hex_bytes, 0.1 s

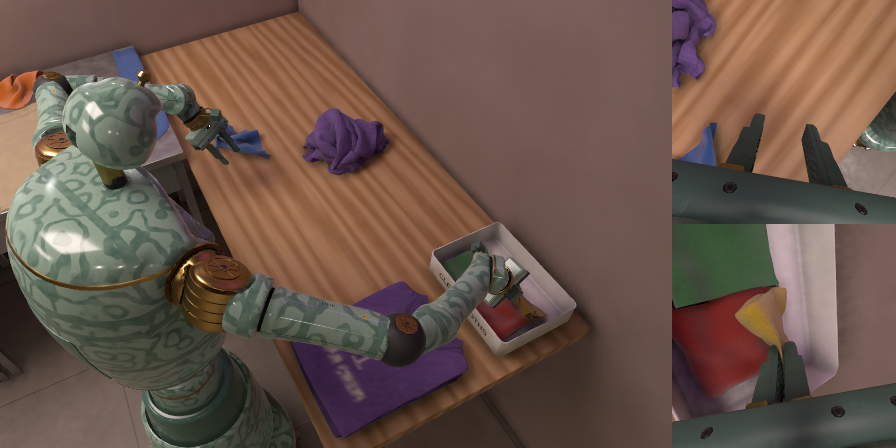R 383 1083 698, 51 80 32, 67 -60 43, 4. L -335 1032 1134, 51 85 -11, -56 23 -79, 40. Base. Camera 1984, -3 77 64, 100 3 0

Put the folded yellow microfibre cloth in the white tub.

8047B980982E807809FFF800800800800800800A34800800800
